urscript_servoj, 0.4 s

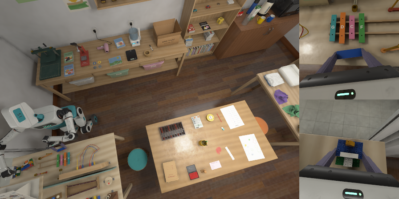R joints 97 56 -106 72 -111 93 112, 520 -556 23, -5 -50 -86, -100 9 0, 95. L joints 87 12 -91 118 -121 101 109, 418 6 28, 48 5 -88, 10 -100 0, 95. Torso joints 207. Base. Camera 715 1126 1698, -35 8 -93, 29 96 -2
servoj([1.6903, 0.9721, -1.8495, 1.2609, -1.9439, 1.6193, 1.9581]) # right
rq_move(66) # right
servoj([1.5158, 0.2168, -1.5814, 2.0648, -2.1039, 1.7543, 1.9003]) # left
rq_move(66) # left
set_torso([0.207])
set_base([0.000, 0.000, 0.0000])

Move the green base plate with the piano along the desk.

servoj([1.8437, 0.9811, -1.8225, 1.3252, -1.9217, 1.7546, 1.8681]) # right
rq_move(86) # right
servoj([1.7776, 0.2281, -1.5826, 2.0455, -1.9500, 1.7240, 1.8992]) # left
rq_move(86) # left
set_torso([0.203])
set_base([0.000, 0.000, -0.0001])
